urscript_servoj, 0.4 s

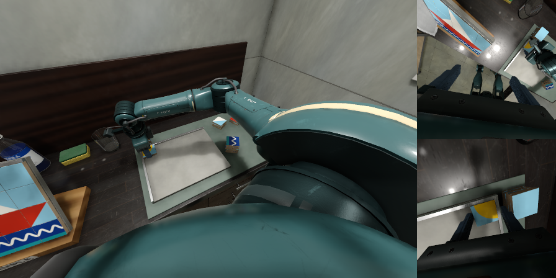R joints 78 29 -89 86 -112 81 -14, 541 -137 47, 19 -7 -98, 94 -29 20, 62. L joints 122 27 -93 81 -63 105 -123, 463 122 375, 0 0 -100, 1 -100 0, 110. Torso joints 440. Base. Head -45 46. Camera 87 -57 499, 49 -49 -72, -70 -71 0
servoj([1.3577, 0.5124, -1.5575, 1.5027, -1.9490, 1.4218, -0.2441]) # right
rq_move(110) # right
servoj([2.1336, 0.4727, -1.6316, 1.4184, -1.0946, 1.8397, -2.1392]) # left
rq_move(0) # left
set_torso([0.440])
set_base([0.000, 0.000, 0.0000])
set_head([-0.7791, 0.8025])

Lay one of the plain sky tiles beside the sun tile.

servoj([1.4109, 0.5020, -1.5140, 1.4612, -1.8470, 1.5026, -0.3034]) # right
rq_move(88) # right
